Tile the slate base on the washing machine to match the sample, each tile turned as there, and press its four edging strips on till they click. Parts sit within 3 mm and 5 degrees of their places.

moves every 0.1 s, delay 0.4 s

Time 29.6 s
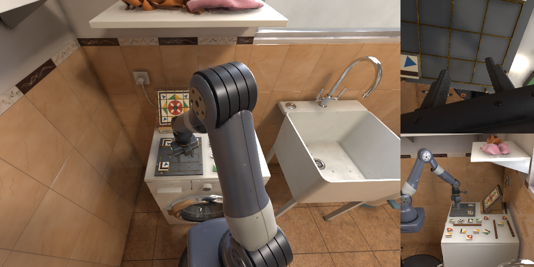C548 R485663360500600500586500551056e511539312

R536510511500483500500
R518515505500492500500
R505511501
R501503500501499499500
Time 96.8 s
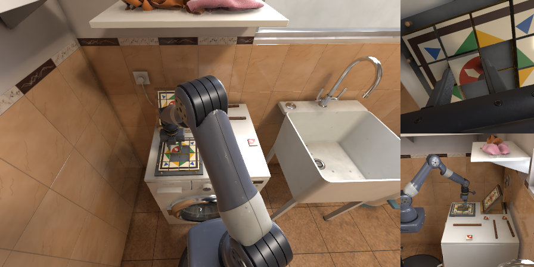C548 R466667377500600500600500504044e500552323

R501494500
R501490500500500500460
R501489502500500500460
R501490507500500500460
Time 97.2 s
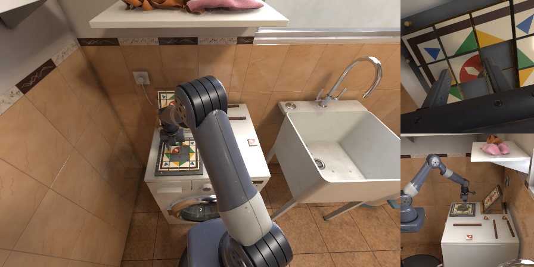C548 R467667377500600500600500504053e500552323

R500494518500500500465
R499498526
R500503523500501500500
R500505513
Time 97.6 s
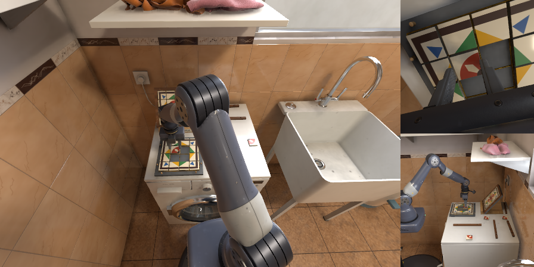C548 R467664378500600500600500504035e501551322

R501503505
R501501501
R501502499
R501504499
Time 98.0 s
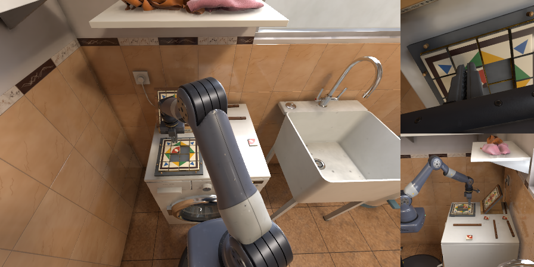C548 R466663387500600500600500504000e500555327

R501505499
R501505499
R501503499
R501501499
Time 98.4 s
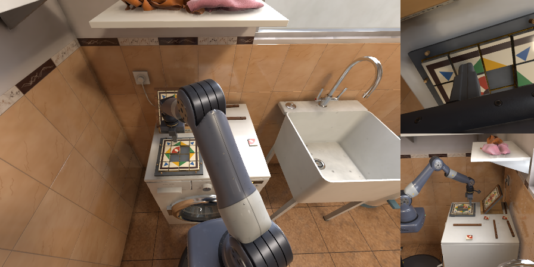C548 R466665388500600500600500504000e500557328

R501500501
R502500503
R502500504
R502498504
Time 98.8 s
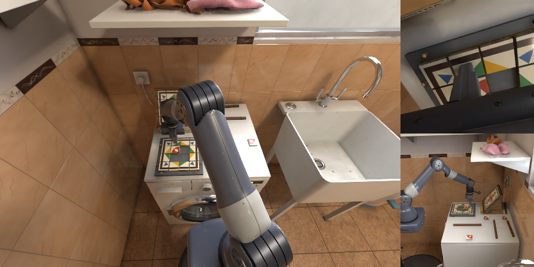C548 R466667388500600500600500504000e500558329

R501490502
R501482500500500500540
R501479499500500500540
R501481499500500500540
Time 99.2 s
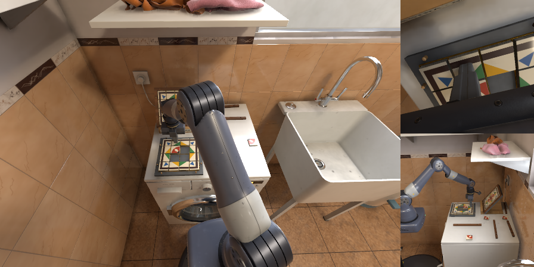C548 R466667389500600500600500504000e500559330

R501488500501500500540
R501495500500500500538
hold
hold
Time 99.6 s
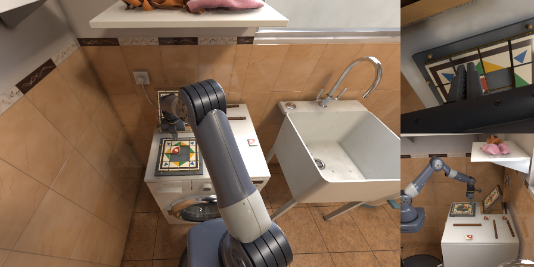C548 R466661390500600500600500504008e501556328

hold
hold
hold
hold
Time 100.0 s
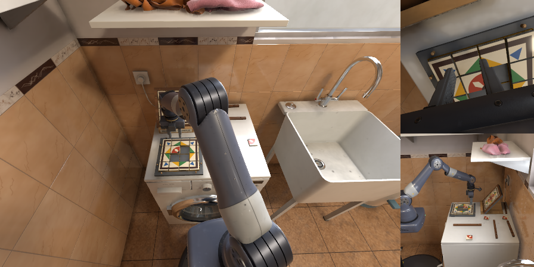C548 R466658390501600500600499504044e501555327

hold
R501499498
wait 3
R509500503501494501500
R518501507501486501500
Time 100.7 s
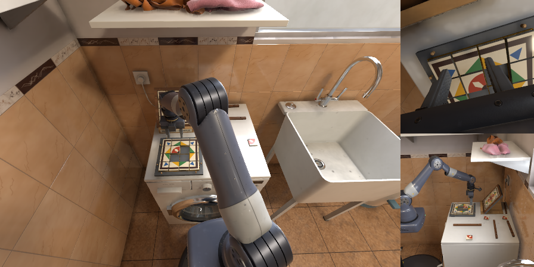C548 R466659390501600500600499504055e501555327

R531502515502474500500
R541502522502463500500
R547503528502458501500
R547503533502457502500
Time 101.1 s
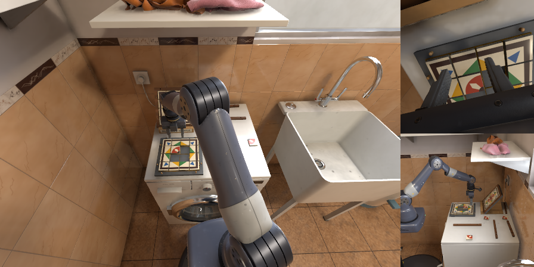C548 R469659391500600500599500510055e502555327

R545504538502457501500
R540503541502459501500
R535504542502462502500
R531505540501466502500
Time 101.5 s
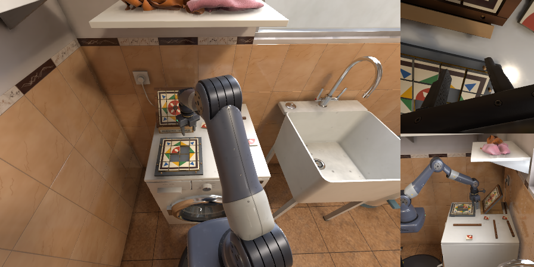C548 R486660402498600502580500560055e510556332

R520510527501478501500
R509513511501490500500
R503508502
R501502500
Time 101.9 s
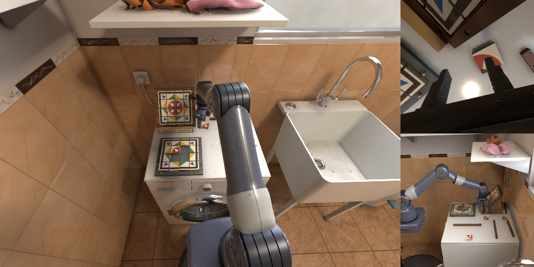C548 R502662420493600502533500594055e519565342

hold
hold
hold
hold
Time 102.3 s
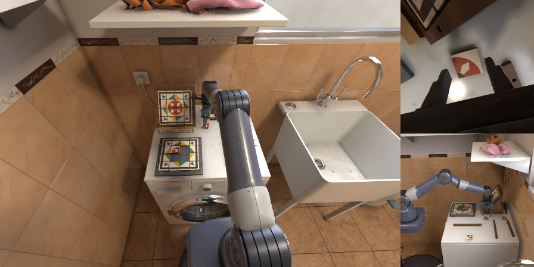C548 R506666425493600501519500598055e522574347

R500499499
hold
R500499499
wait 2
R500506499
R500513499
R500513499
R501508499
R501504499
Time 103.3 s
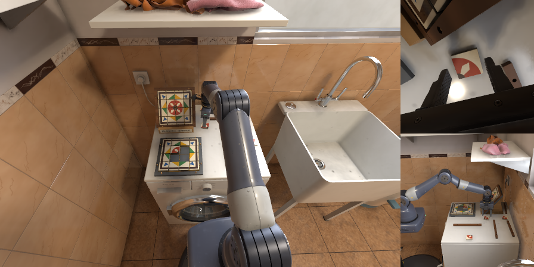C548 R506666425493600501519500598055e522574347

R501502499500500500486
hold
hold
hold
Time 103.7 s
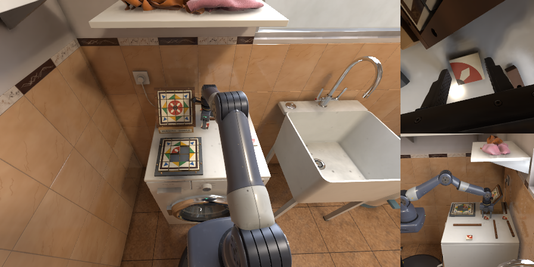C548 R505671425493600501519500598055e522577348

R500498499
R500491499500500500494
R500482497500501500500
R499474486500505500500
R497470472500511500500
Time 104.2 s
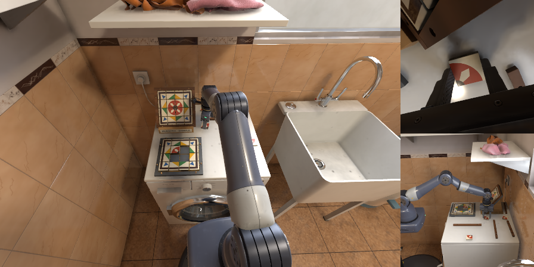C548 R506672425493600501519500598044e522577348

R493479457500519500500
R489492448500525500500
R483499445500531500500
R477499446499536500500
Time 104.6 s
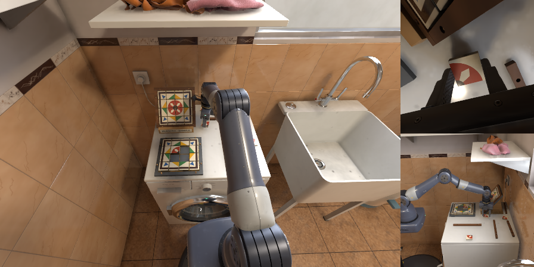C548 R505666422493600501522500598044e522571345

R470499451499541500500
R465499457499545500500
R462499462500546501500
R464501467500543501500
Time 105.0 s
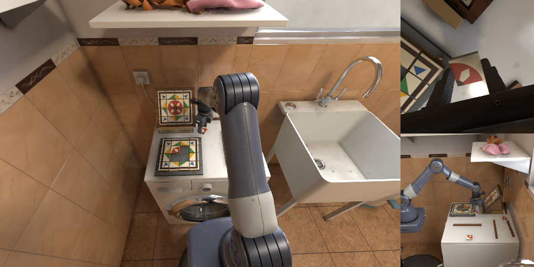C548 R500661402494600505556499583044e519553332

R476506478499530501500
R489510490499515500500
R497507497500506500500
hold
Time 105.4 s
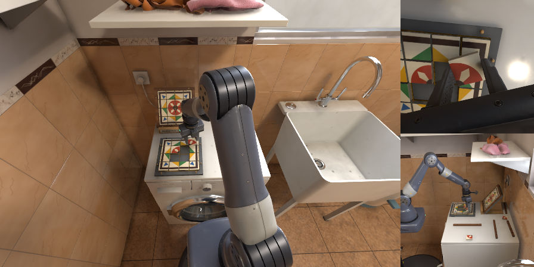C548 R485661383498600507594499533044e511545321

R501499499
hold
hold
hold
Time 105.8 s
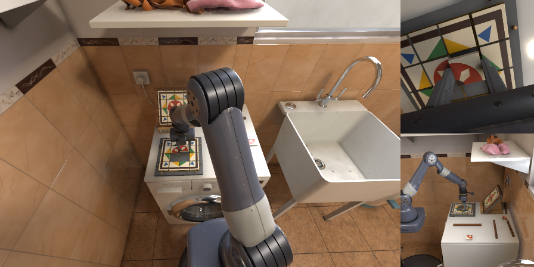C548 R478664377500600507600500504044e507546320

hold
R502499500
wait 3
R501502500
R501505500
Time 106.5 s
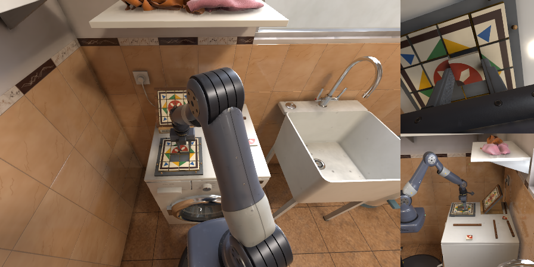C548 R479664377500600507600500504044e507546320

R501506500
R500505500
R501503500
R501501499500499500510
R501500499500499500509
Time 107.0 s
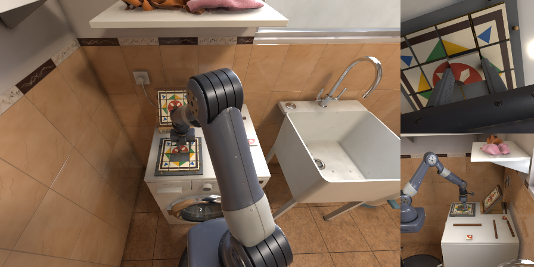C548 R479666378500600507600500504044e506546321

hold
hold
R501498499
R503492500
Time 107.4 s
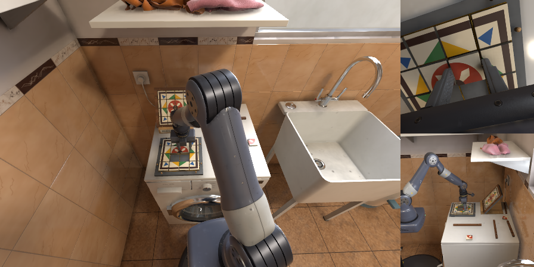C548 R479667378500600507600500505050e506547321

R508485500
R527488503499500501503
R546494507
R558498509499500500500
R560499509499500500500
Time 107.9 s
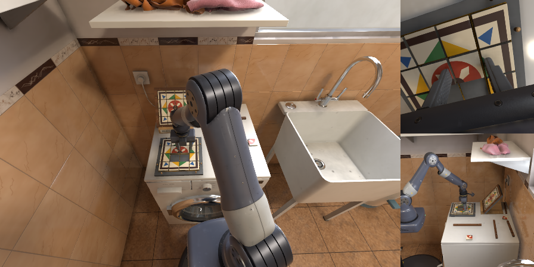C548 R479666378500600507600499505053e506547321

R560500509499500500500
R560500509499500499500
R561500509499500499500
R560500509498500499500
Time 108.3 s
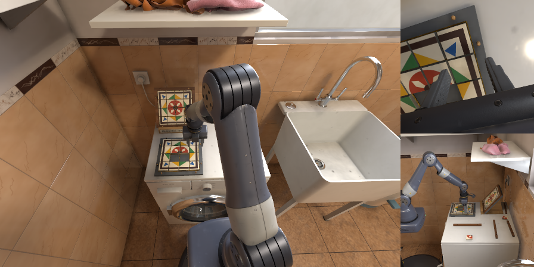C548 R496663381499600506600500505056e516544321

R559500509
R560499510499499500500
R561499509499499500500
R560500509499500499500
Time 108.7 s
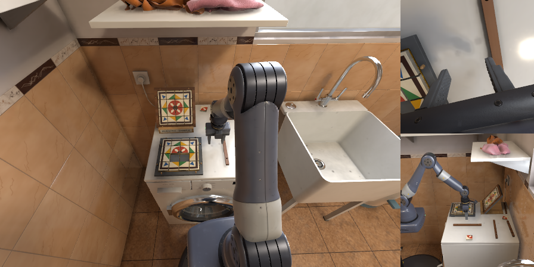C548 R522663385499600504600500505056e529544324

R558500509499500499500
R552502508
R536507505
R518511502499500499500
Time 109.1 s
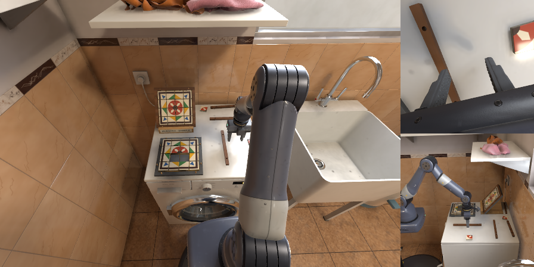C548 R548663390499600502600501506056e542546327

R506508500
hold
R499500499501500500500
hold
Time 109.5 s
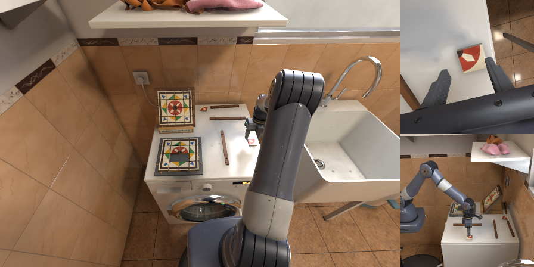C548 R569664393499600500600501506056e552551330

R500499499
hold
hold
R499499499
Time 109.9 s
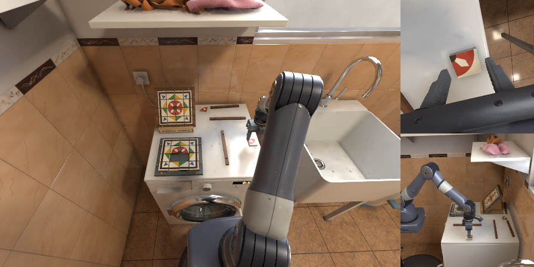C548 R571667393500600500600500506056e553553331

hold
hold
hold
R500507499
R499514498
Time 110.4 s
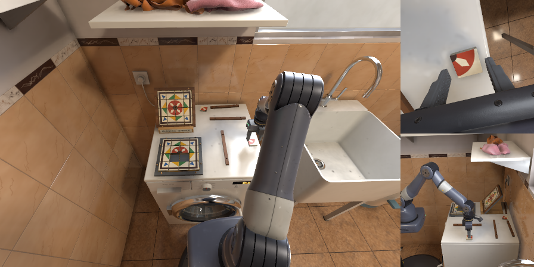C548 R571667393500600500600500506056e553553331

R499514498
R500508499500501500500
R500504499
R500502499500500500485
hold
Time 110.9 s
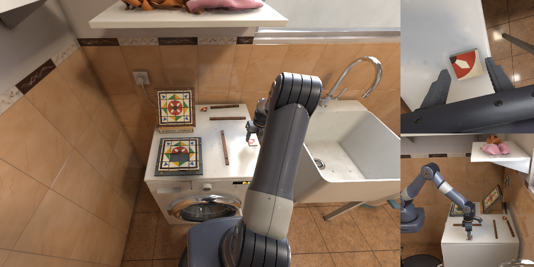C548 R571670393500600500600500506056e554554332

hold
R500499499500500500494
R500498499
R500489500
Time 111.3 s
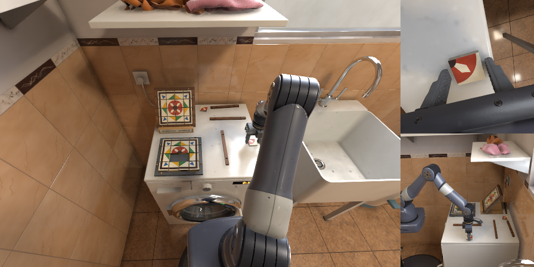C548 R570672393500600500600500505051e554556333

R497480499
R483473494
R465473489
R450481484
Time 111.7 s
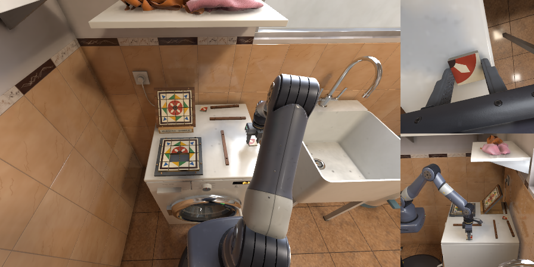C548 R570672393500600500600500506044e554556333

R441493481
R438499481
R438499481
R439499481500501500500
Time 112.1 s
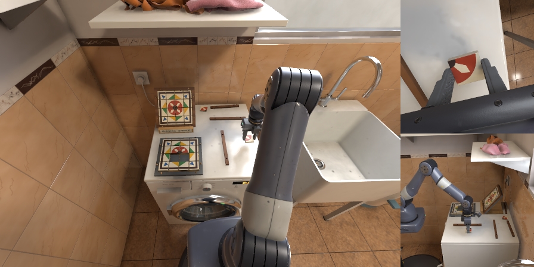C548 R560661390500600500600500506044e549549328

R440500481
R440500481
R439499481500500501500
R439499481
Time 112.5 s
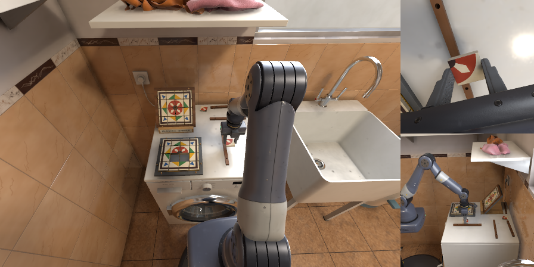C548 R533661382501600500600499505044e536543323

R439499481
R441499482
R444500483
R461506488
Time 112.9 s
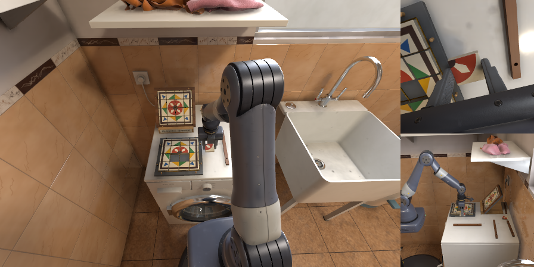C548 R507661374501600500600499505044e523540319

R479510494
R493508498500501501500
hold
R501499499
